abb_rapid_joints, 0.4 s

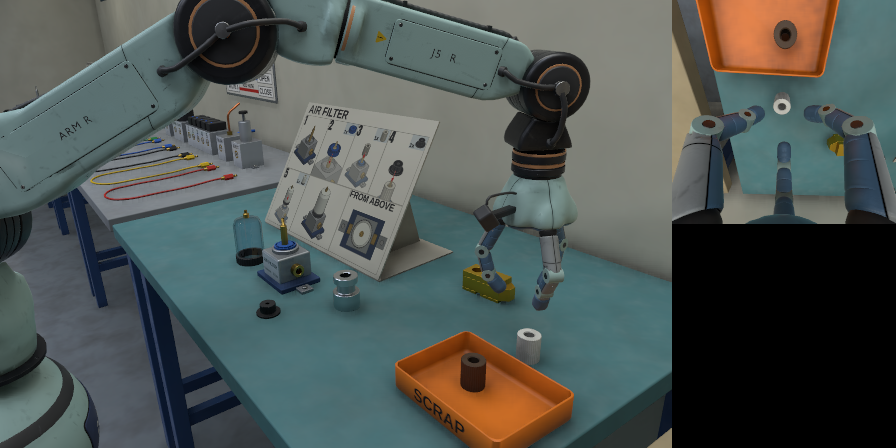R joints 30 46 53 5 72 -94, 546 -323 110, -1 0 -100, 47 88 -1, 52, tips 0 -34 146, 30 17 146, -29 17 146. Torso joints 205. Base. Camera 19 -712 439, 50 79 -35, 83 -55 -6
MoveAbsJ [30.1,45.9,53.4,5.1,72.2,-93.5], vmax, fine, tool0;
g_MoveTo 51.8;
Set_thumb [0.0,-33.6,146.4];
Set_index [29.5,17.2,146.1];
Set_middle [-29.4,17.1,146.4];
Set_torso [205.0];
Set_base [0.0,0.0,0.0];

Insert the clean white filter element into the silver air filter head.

MoveAbsJ [29.3,50.5,48.8,5.3,71.9,-90.2], vmax, fine, tool0;
g_MoveTo 52.1;
Set_thumb [0.0,-34.4,146.3];
Set_index [29.7,17.6,146.0];
Set_middle [-30.2,17.3,146.4];
